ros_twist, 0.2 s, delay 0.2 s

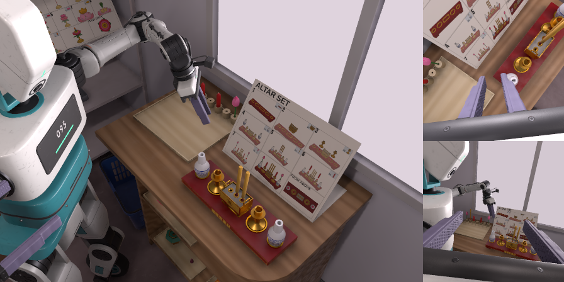R 221 -259 481, 37 93 -7, 93 -38 -4, 128. L 453 288 253, 33 4 -94, 12 -99 0, 32. Camera 629 -614 1089, -12 68 -72, 98 18 0

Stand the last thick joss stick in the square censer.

right_twist: {linear: {x: 0.000, y: 0.000, z: 0.000}, angular: {x: 0.00, y: 0.00, z: 0.00}}
right_gripper: {position: 0.128}
left_twist: {linear: {x: -0.086, y: 0.233, z: -0.014}, angular: {x: -0.04, y: 0.01, z: 0.37}}
left_gripper: {position: 0.032}
